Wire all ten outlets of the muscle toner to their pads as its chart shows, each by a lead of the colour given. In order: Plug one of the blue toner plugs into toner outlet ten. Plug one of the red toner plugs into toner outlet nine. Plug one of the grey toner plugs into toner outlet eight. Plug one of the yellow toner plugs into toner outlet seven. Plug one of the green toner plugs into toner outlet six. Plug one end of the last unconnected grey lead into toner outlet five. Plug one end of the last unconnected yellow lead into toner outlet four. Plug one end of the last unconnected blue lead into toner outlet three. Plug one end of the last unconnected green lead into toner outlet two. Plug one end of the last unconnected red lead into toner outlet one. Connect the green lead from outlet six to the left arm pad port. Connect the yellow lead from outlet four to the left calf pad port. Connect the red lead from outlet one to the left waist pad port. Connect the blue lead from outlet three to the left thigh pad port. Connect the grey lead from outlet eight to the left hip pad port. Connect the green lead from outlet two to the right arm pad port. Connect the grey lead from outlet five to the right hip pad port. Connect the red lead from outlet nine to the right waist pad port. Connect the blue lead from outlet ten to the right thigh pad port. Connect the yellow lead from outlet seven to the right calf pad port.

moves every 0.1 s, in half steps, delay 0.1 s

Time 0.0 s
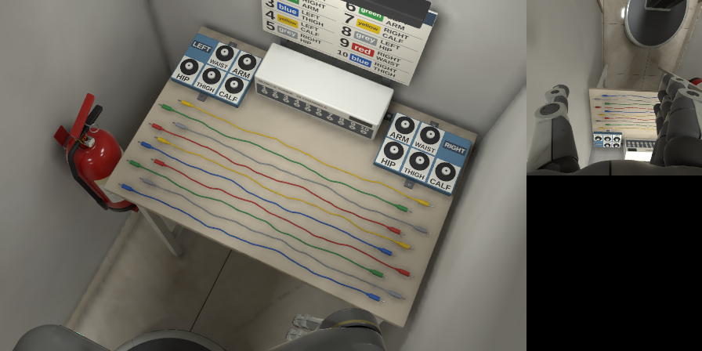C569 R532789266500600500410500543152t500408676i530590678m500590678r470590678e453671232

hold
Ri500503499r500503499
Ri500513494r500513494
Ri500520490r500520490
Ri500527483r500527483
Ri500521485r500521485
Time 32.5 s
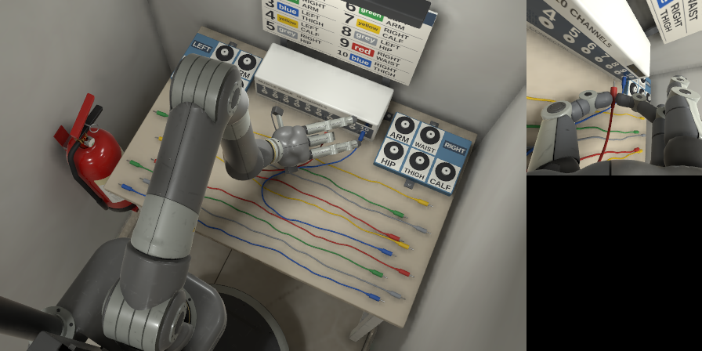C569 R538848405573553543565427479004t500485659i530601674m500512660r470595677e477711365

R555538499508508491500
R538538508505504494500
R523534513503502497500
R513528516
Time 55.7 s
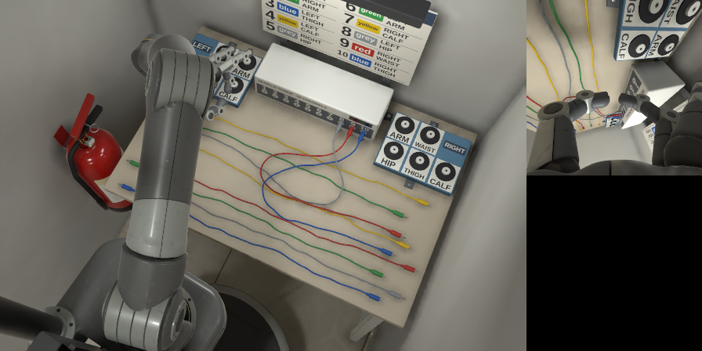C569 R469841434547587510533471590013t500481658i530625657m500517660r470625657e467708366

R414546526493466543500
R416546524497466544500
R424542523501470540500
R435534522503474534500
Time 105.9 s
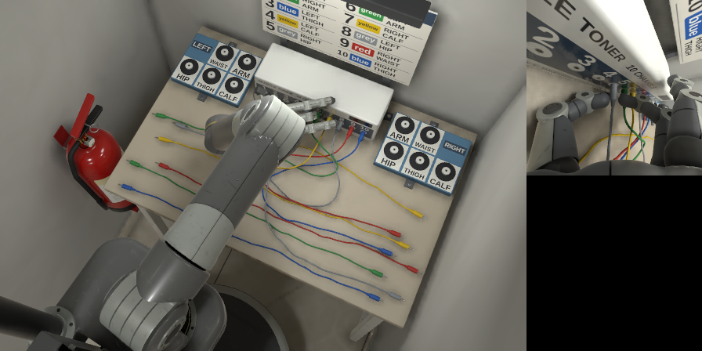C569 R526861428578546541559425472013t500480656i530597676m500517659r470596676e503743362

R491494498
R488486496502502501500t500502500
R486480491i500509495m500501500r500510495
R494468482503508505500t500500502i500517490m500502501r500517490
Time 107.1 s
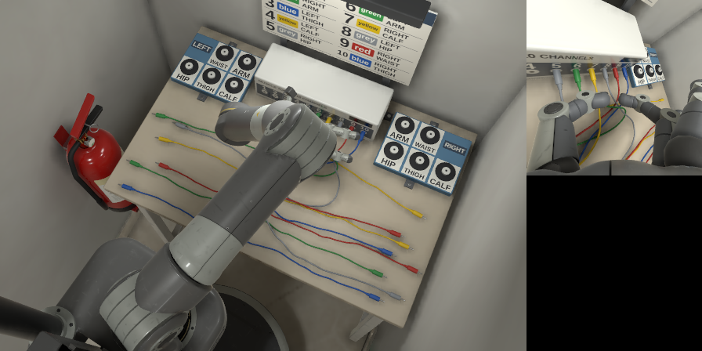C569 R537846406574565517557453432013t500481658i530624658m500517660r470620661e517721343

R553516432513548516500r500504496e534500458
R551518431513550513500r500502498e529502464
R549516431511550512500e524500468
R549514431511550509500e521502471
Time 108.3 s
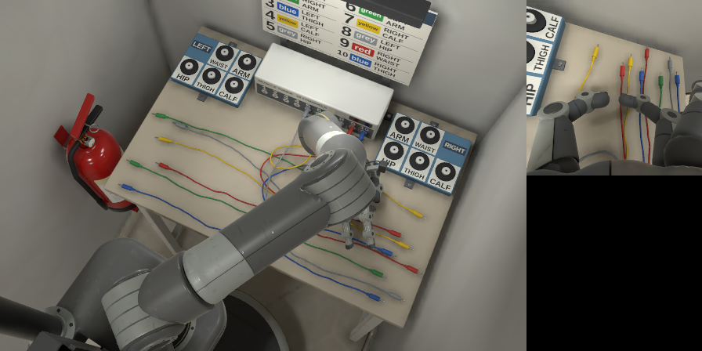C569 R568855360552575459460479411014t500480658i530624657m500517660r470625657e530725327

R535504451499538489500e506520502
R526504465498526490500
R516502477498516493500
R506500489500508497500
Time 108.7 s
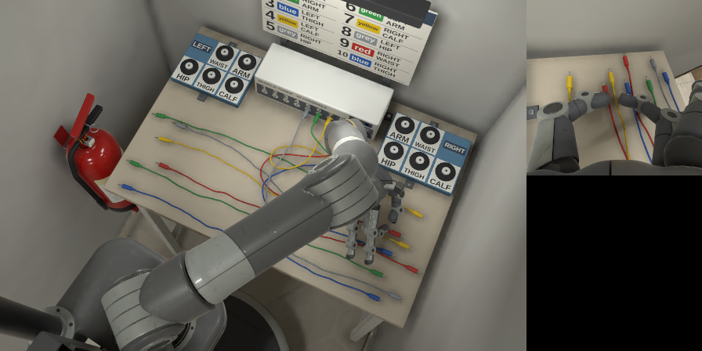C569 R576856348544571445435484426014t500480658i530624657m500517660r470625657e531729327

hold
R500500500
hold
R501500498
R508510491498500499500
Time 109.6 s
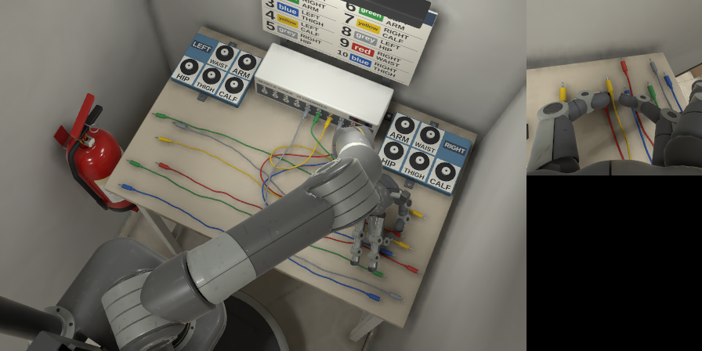C569 R581860344544570443432484429014t500480658i530624657m500517660r470625657e533733327

R513530487e510528490
R504522495500500500500
R500514500t500504500m500496500
Rt500505500m500495500
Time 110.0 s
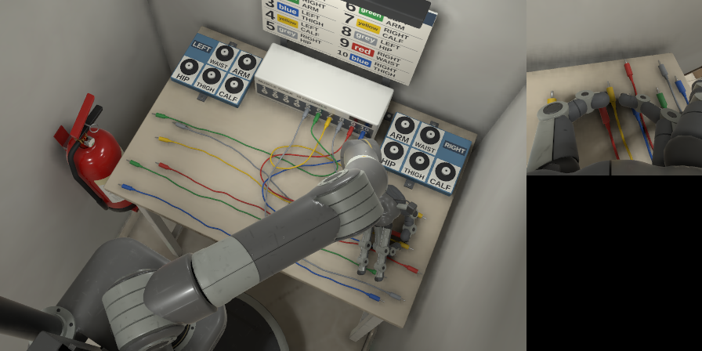C569 R584867340543569443431484429014t500480658i530624657m500517660r470625657e535739325

R497506500
Rt500504500m500495500
Rt500499500m500499499
Rt500502498i500497503m500492495r500497503
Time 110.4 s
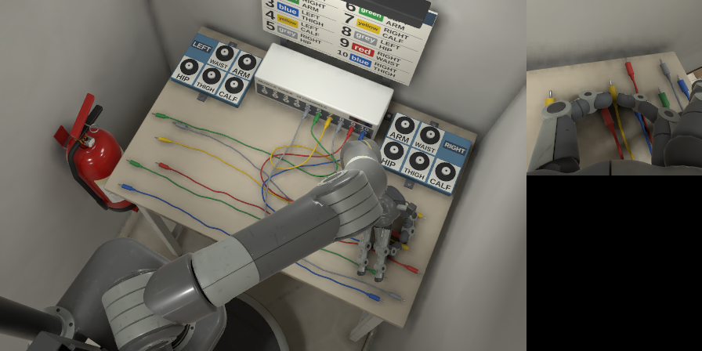C569 R584868340543569443431484429005t500485657i530624657m500513661r470625657e535740325

Rt500506496i500493506m500486491r500493506
Rt500510494i500493506m500482489r500493506
Ri500492506r500492506
Rt500511494i500492506m500481489r500492506
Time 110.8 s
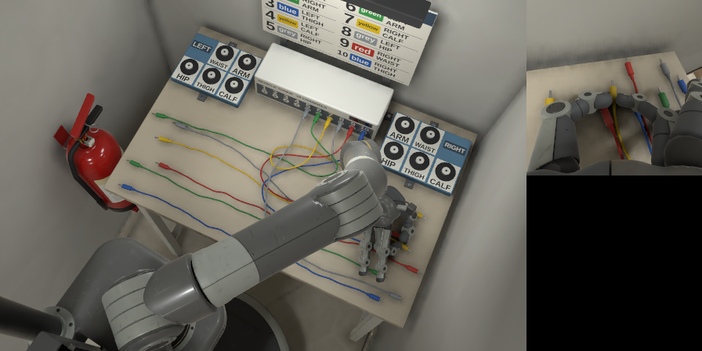C569 R584868340544570443431484429005t500484657i530619662m500512660r470619662e535740325

Ri500492506r500492506
Rt500512493i500492505r500492505
Ri500492505r500492505
Ri500492505r500492505
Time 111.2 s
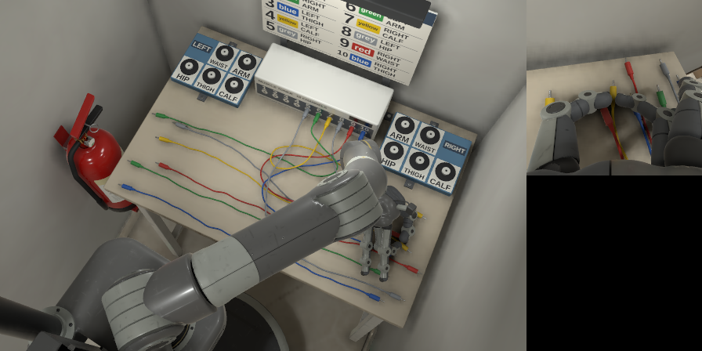C569 R584868340543570443431484429004t500484658i530608670m500512659r470613666e535740325

Ri500492505r500492505
R502502501t500514491i500494503m500479487r500492505
R502496501t500516491i500497501m500477486r500492505
R499484502501498498500t500516490i500498501m500477485r500492505
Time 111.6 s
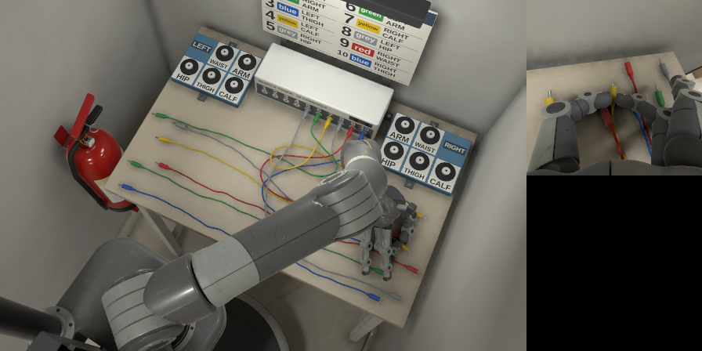C569 R584868340543570442432483429004t500484658i530600674m500511659r470611668e535740325

R499464504502492501500t500517489i500497501m500477485r500492505
R498444509502484504500t500516490i500496501m500479488r500492505
R496426515501474508500t500514491i500497501m500482490r500493503e497426466
R491414521498466512500t500515490i500498501m500480488r500496502e494418457
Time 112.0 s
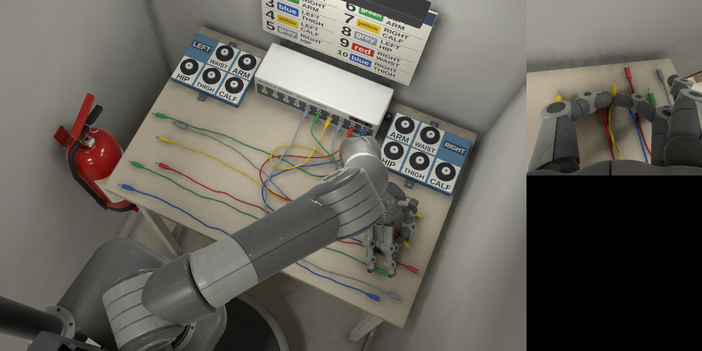C569 R584861341546571446437483424004t500484660i530596676m500510659r470602673e534732323

R484410529500458513500t500517489m500478486r500498501e487414456
R478416536498454512500t500518488m500477485r500497501e482418459
R471430541497454510500r500498501e480432468
R465448546495452509500r500498500e481448476
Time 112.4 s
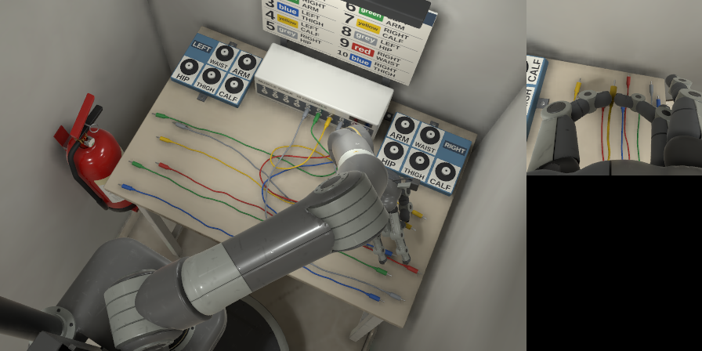C569 R580840349555575464469478407003t500484660i530594677m500510659r470596676e530710312

R458468551493450505500r500499500e486468489
R453484557493450502500e489482501
R447496562493450499500e490492512
R441500566491448495500e489498522
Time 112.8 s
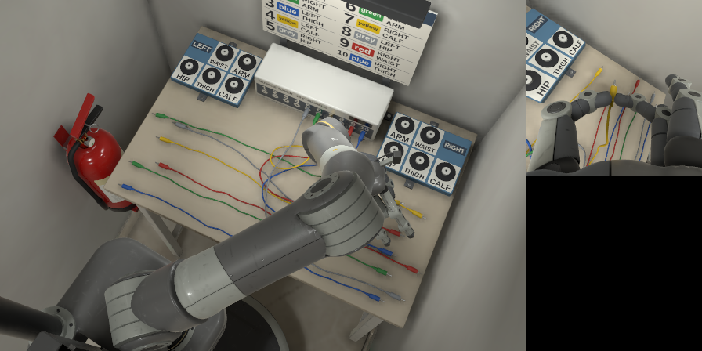C569 R572834360562576480503473404003t500484660i530594677m500510659r470594676e528705310

R436502569489448494500e489502532
R432504571489452491500e489510542
R430508570489454488500e487516551
R429514571489456488500e484522557
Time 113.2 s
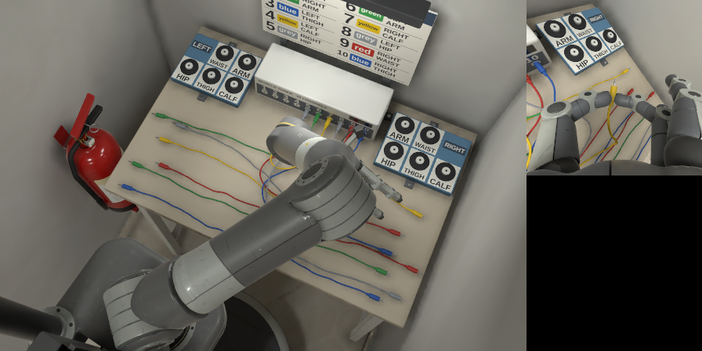C569 R556834377570571502541463417003t500484660i530594677m500510659r470594676e525706321

R429522568489460486500e482534566
R428528565490462484500e477542572
R427532567490464484500e472546575
R427532567488468483500e468552577
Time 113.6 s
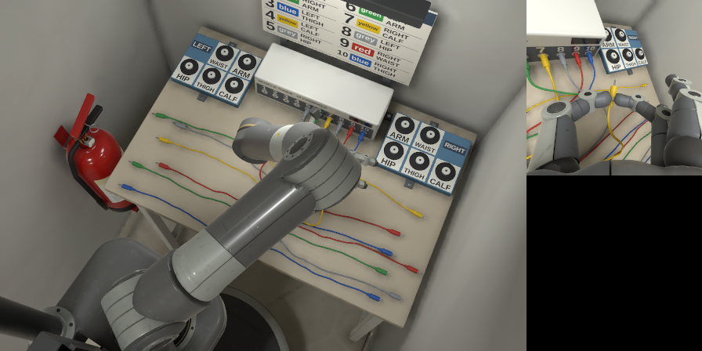C569 R543838391574565517557452434003t500484660i530594677m500510659r470594676e521712332

R427530567488470480500e460552578
R428530565488470480500e455554574
R427528564489470478500
R429528561491474480500
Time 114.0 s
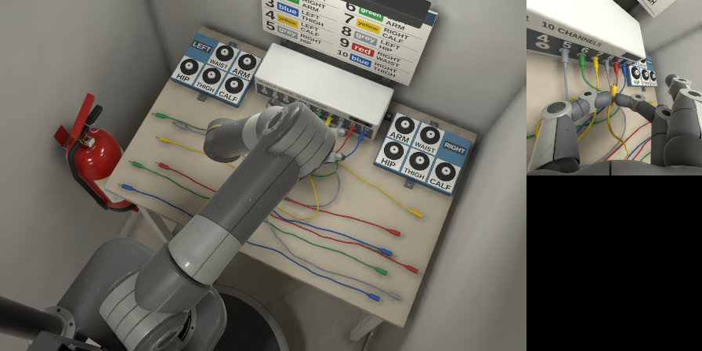C569 R526845406578556529563437454003t500484660i530594677m500510659r470594676e513724349

R440532557491478482500e450552555
R454534550493484486500e461552541
R473536540496490492500e474548528
R489534532497494495500
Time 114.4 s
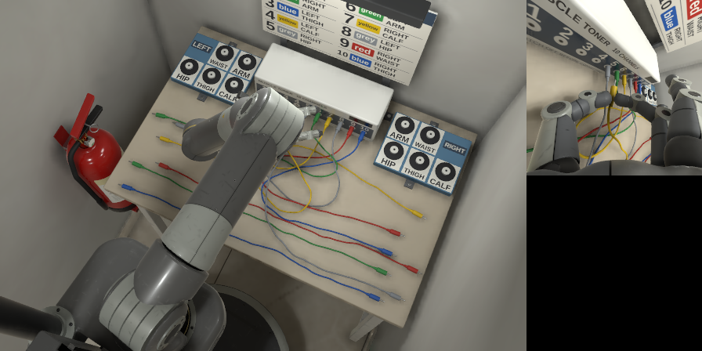C569 R513852419579548539560426469003t500484660i530594677m500510659r470594676e501735362

R501530524498496499500
R506524518
R507514511
R505506507t500516489m500480488
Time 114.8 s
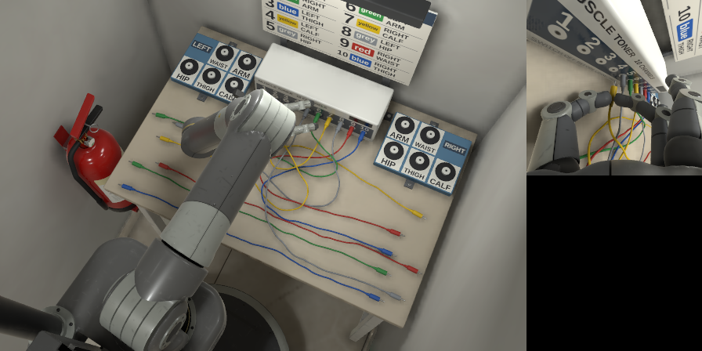C569 R513859426579546540559424472003t500484660i530594677m500510659r470594676e499743365

Rt500513491i500498501m500485492r500497501
Rt500510493i500497501m500490495
Ri500499500r500499501
Ri500501499m500489494r500501500
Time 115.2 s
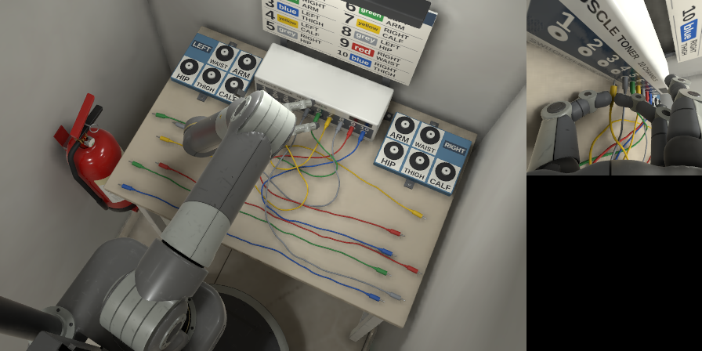C569 R513859426579546541559424472004t500484660i530592678m500510660r470592677e499743365

hold
hold
R502498504497502500500
R505496509496504502500
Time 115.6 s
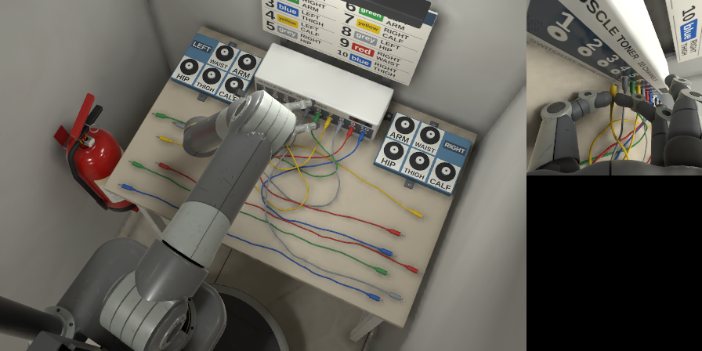C569 R513859426579547540559424472004t500484660i530593676m500510660r470593677e499743365

R505494512496504502500
R507496511495506503500
R505496512496504502500
R505498509
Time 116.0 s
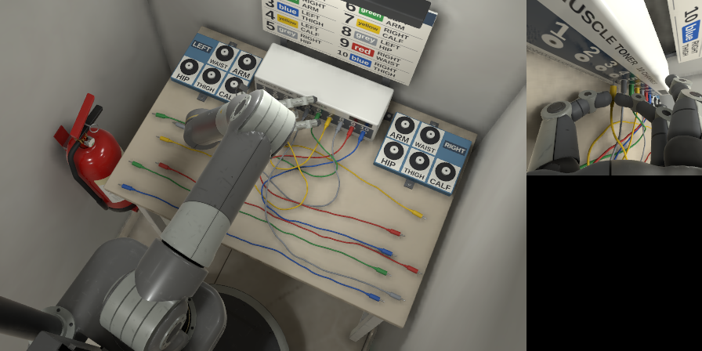C569 R514859428579549536559424473004t500484660i530593676m500510660r470593677e499743365

R504500508
R505500507
hold
hold
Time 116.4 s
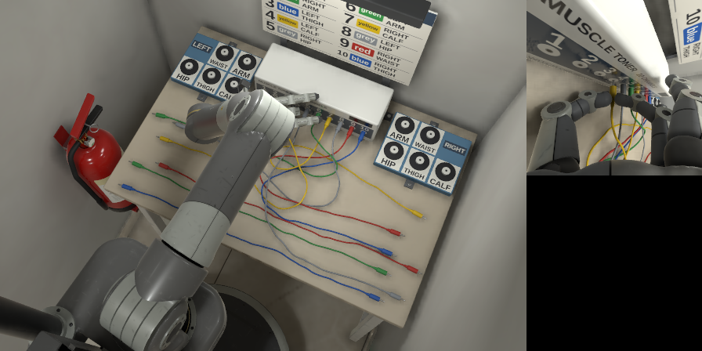C569 R515858430579549535559424473004t500484660i530593676m500511660r470593677e498743365

Rt500511493i500501500m500486491r500501499
Rt500512492m500483489
Rt500514491m500480487
R502500504t500516490m500478485r500501500
R503500505t500517489m500476483
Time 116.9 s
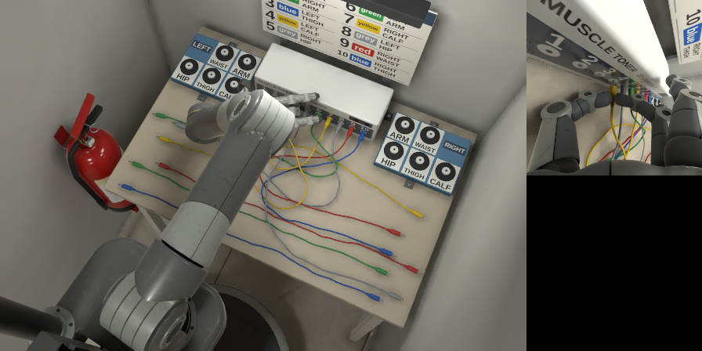C569 R515858430579549536559424473004t500484660i530595676m500511660r470594676e498743365

R504498508
R505498509
R507498511
R506498508
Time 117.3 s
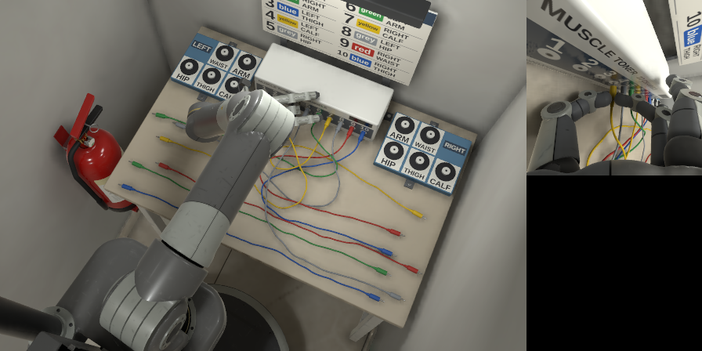C569 R515858431579550535559424473004t500484660i530594676m500510660r470595676e498743365

hold
R505498507
R505498507
hold
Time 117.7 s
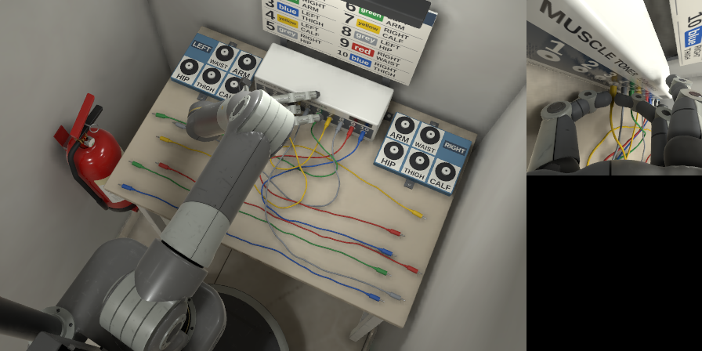C569 R516859432579550535560424473004t500484660i530594676m500510660r470595676e498743365

Rt500513491m500481488
R503498503t500505498m500493497
R501498498t500499500m500501500e504504498
Rt500498500m500502500
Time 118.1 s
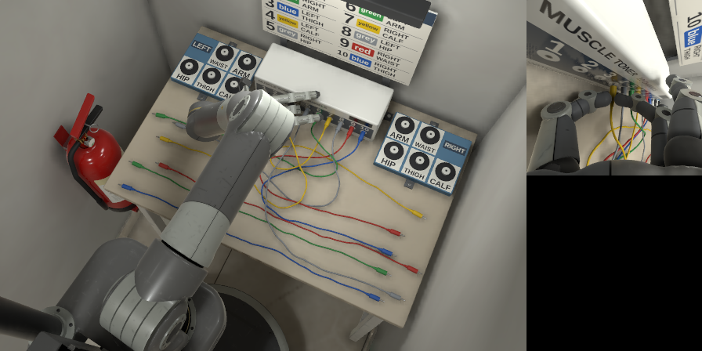C569 R516858432579550536559424473004t500483660i530594676m500510660r470595676e498743365

Rt500496500m500504500
Rt500495500m500505500
Rt500496499i500515492m500506500r500515492
R501504496501498498500i500517491m500505500r500520489
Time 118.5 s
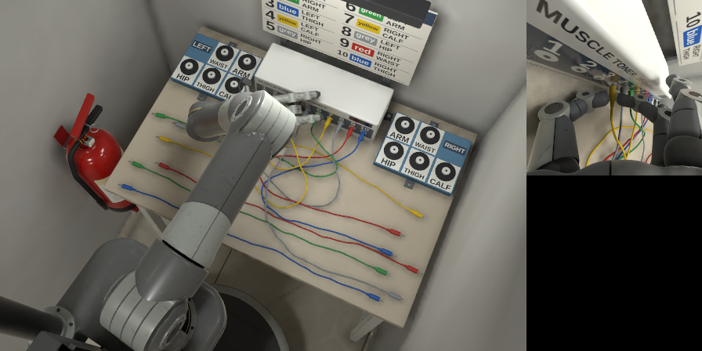C569 R516858432579549535559424473012t500480660i530595676m500514660r470595676e499743365

R505508491504496498500t500500498i500517490r500519488
R506510489507496498500i500516489r500515489
R506510492507494498500t500507499i500514489m500496500r500512490
Rt500506500m500495500
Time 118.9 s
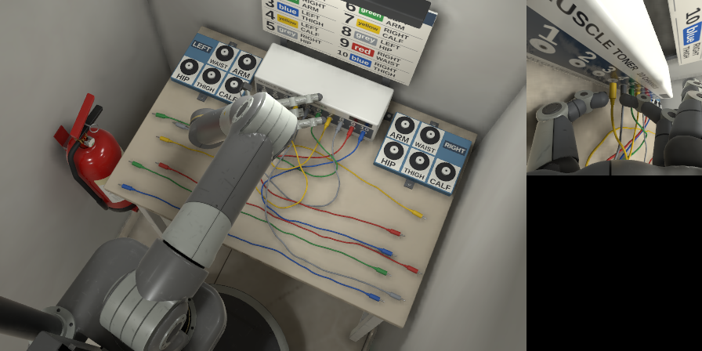C569 R517860430579547539559424472016t500479658i530618662m500518660r470619662e499744364

R503502500m500495500
Rt500499500m500495500
Rt500502498m500495497r500500501
Rt500508494i500500499m500486491r500495504
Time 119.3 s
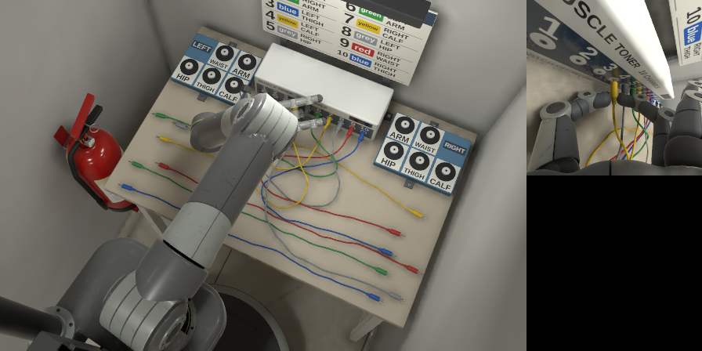C569 R517860430579546541559424472008t500483658i530621661m500513661r470624657e500745364

Rt500515491i500497503m500478485r500493506
Rt500515491i500494505m500477485r500492506
R500498503t500516491i500494504m500477485r500492506
R502498507i500493505m500476485r500492506
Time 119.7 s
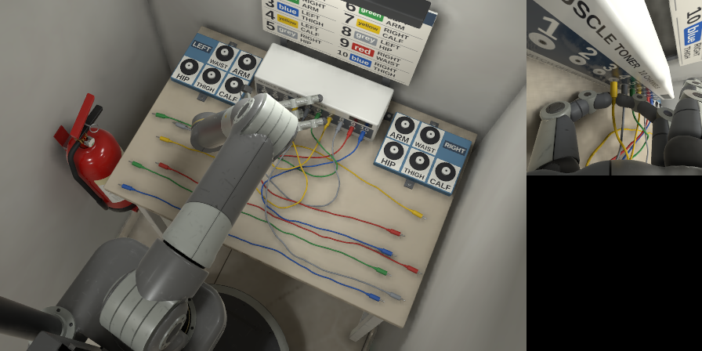C569 R517860430579546541559424472004t500484657i530616665m500512659r470617663e500745364

R504498514i500495504r500492505
R508498519i500493504r500492505
R511496522i500496502r500492505
R511496524i500499500r500492505
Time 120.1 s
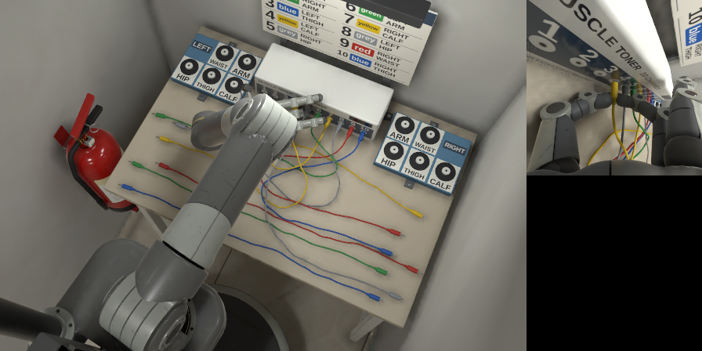C569 R518861431579546541559424472004t500485657i530605672m500512659r470607669e500745364

R509496520r500492504
R511494522m500475484r500492504
hold
hold
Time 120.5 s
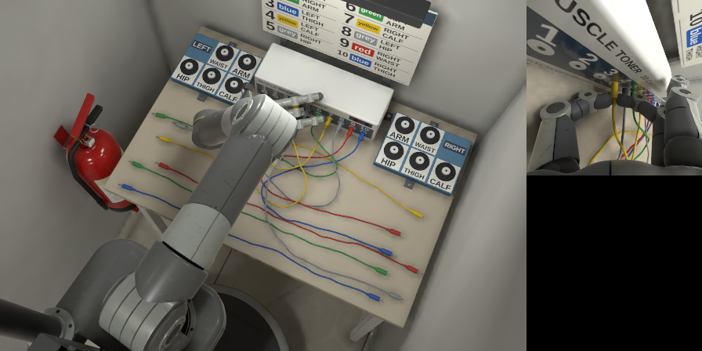C569 R518861432578547540559424472004t500485656i530601674m500512659r470597675e500745364

R505494512t500511495i500505497m500482490
R502496504t500503499i500502499m500494498r500501500
R500496503t500499500i500501500m500501500r500502499
Rt500498500i500499500m500502500
